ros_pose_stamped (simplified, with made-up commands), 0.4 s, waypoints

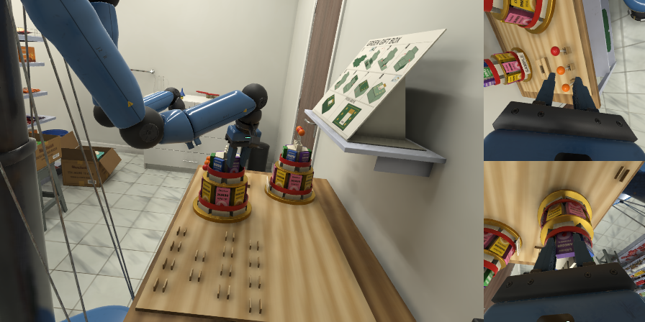R 507 58 206, -9 25 -96, -95 -32 0, 35. L 385 408 152, 46 -35 -81, -59 56 -58, 36. Base. Camera 339 -821 523, 20 92 -33, 98 -17 11
right_pose: {position: {x: 0.5068, y: 0.0576, z: 0.2060}, orientation: {x: -0.804, y: 0.580, z: 0.110, w: 0.078}}
right_gripper: {position: 0.0348}
left_pose: {position: {x: 0.3845, y: 0.4078, z: 0.1516}, orientation: {x: -0.386, y: 0.871, z: -0.267, w: 0.147}}
left_gripper: {position: 0.0357}
base: {forward: 0.0000, left: 0.0000, turn_left: 0.000}

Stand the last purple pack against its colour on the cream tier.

right_pose: {position: {x: 0.5065, y: 0.0574, z: 0.1927}, orientation: {x: -0.804, y: 0.579, z: 0.109, w: 0.083}}
right_gripper: {position: 0.0499}
left_pose: {position: {x: 0.3849, y: 0.4077, z: 0.1514}, orientation: {x: -0.386, y: 0.871, z: -0.264, w: 0.149}}
base: {forward: -0.0003, left: 0.0000, turn_left: 0.000}
